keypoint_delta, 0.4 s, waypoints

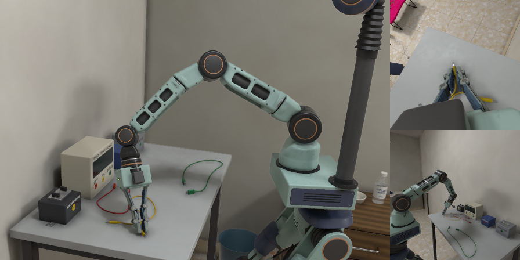R -121 704 1176, 23 87 -43, -89 1 -46, 9. Base. Camera 727, 2 31 95, 100 -6 0

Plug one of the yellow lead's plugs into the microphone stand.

R499488500493500497508500505
